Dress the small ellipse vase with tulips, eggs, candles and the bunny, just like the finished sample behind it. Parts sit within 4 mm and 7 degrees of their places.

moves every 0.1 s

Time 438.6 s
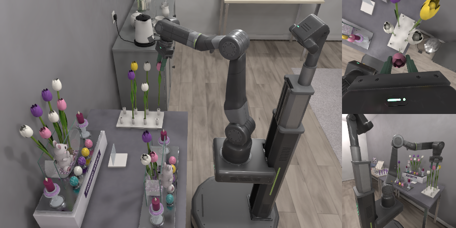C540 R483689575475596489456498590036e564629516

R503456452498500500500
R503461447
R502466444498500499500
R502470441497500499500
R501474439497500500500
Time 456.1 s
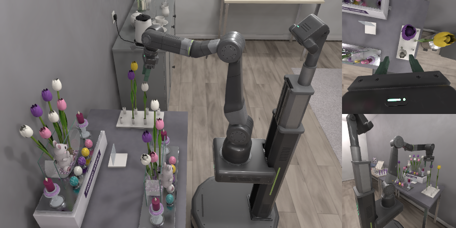C540 R463693557474596495481499598055e559629512

R496526509503500501500
R499516503
R501508499501500500500
R501502499
hold
hold
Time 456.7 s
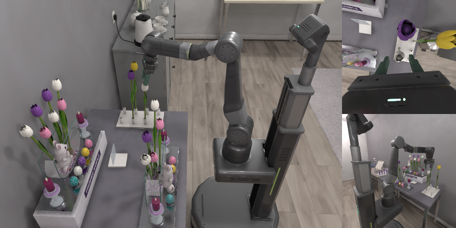C540 R463700559474596498481497598055e557630513

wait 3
R501500499
hold
hold
R501499499
hold
R500503499
R499509500
R499516500499500499500
R498522500
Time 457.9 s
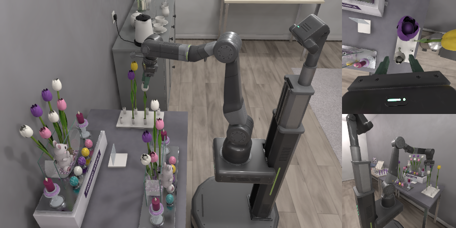C540 R462705559474597497481498598055e556630513

R498521500499501499497
R499515500
R500508500500500500500
R501503500500500500497
hold
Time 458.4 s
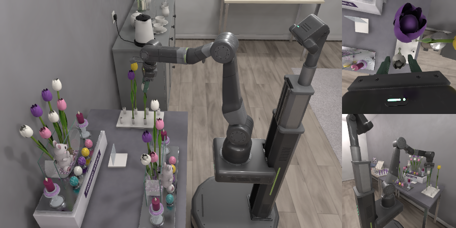C540 R461711559475597496482499598049e553631514

R501499499500500500497
R501499499
R501499499500500500497
hold
R501500500500500501497
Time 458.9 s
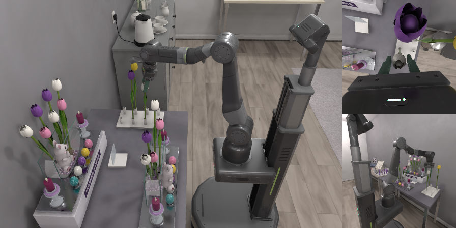C540 R461711559475597496482499598040e553631514

hold
R501499499500500500497
hold
R501499499500500500497
R501500500
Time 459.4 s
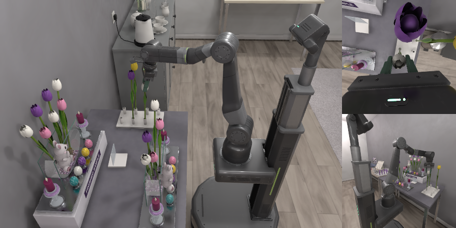C540 R461711559475597496482499598036e553631514

R501500500501500500497
hold
hold
R501500500500500500500
hold
hold
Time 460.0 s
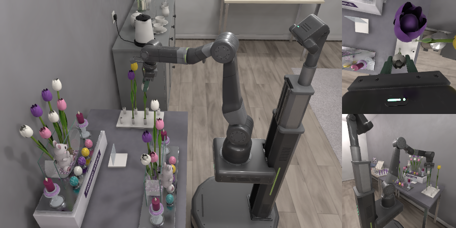C540 R461711559475597496481499598035e553631514

R501492499
R502483499
R502474499
R502469499
R502464496
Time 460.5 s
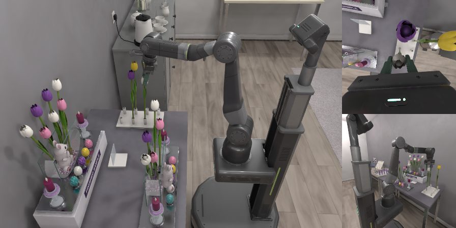C540 R462699559475597496482499598035e555630514

R503460490
R502456477
R501454463
R501456452
R501460447
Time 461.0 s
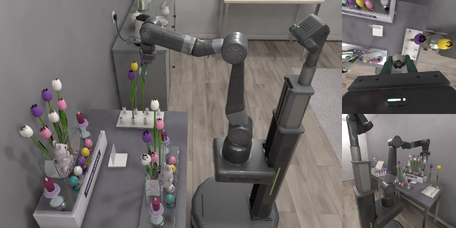C540 R462678544475597497482498598035e562629508

R501463444
R502466443
R504469441
R506471441
R509474440
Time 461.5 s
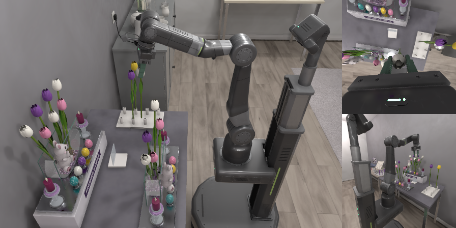C540 R464658509475597497482498598035e567628503

R511478439500499499500
R514483437
R516490437499500499500
R520499438499500498500
R523507439
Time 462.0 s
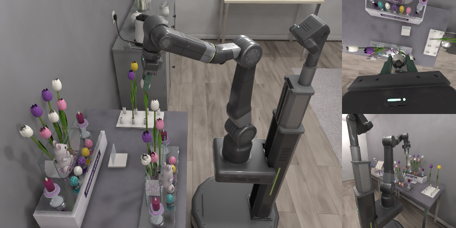C540 R471652479477597497481498598035e570627499

R523518443499500498500
R522526451
R516532467499499498500
R509533482
R503527493
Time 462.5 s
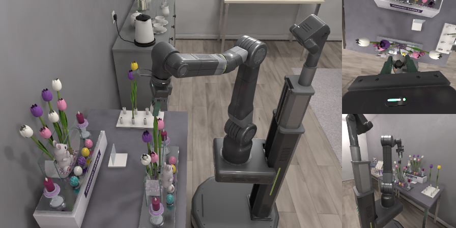C540 R481668456479598497481499598035e574627498

R501517499
R501508501
hold
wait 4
R500499502
hold
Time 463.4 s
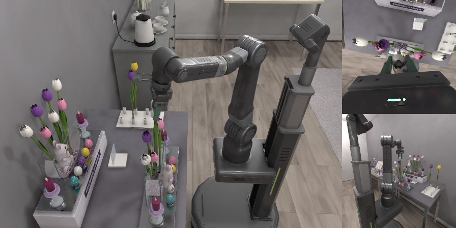C540 R481671456480598496481500598035e575627499

R500500502
hold
hold
R501507501
R500516501
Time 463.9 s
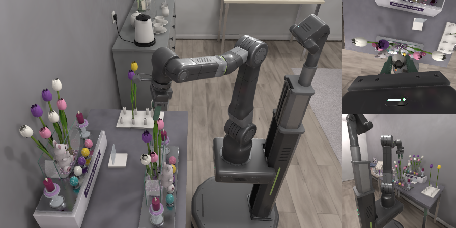C540 R481672456480598496481500598035e575627499

R500527500499500499500
R500535500
R500534501500500499500
R501528501
R501521501
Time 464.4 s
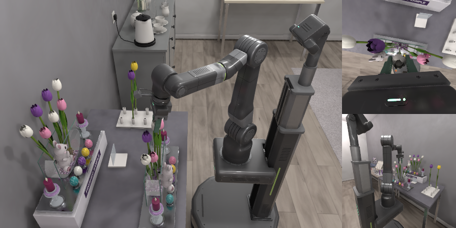C540 R481688456481598496481500598035e575627499

R501515501
R500513500
R500515500
R500520501
R501523501
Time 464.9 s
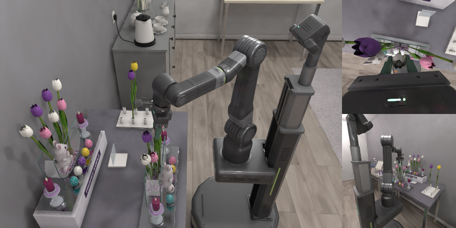C540 R481696456481598496481500598035e574627498

R501520501
R501514500500500500516
R500507500
R500502501
hold
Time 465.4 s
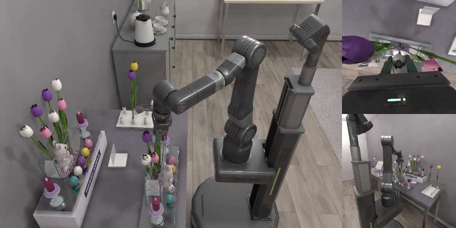C540 R481704456481598496481500598036e573627498

hold
hold
hold
hold
hold
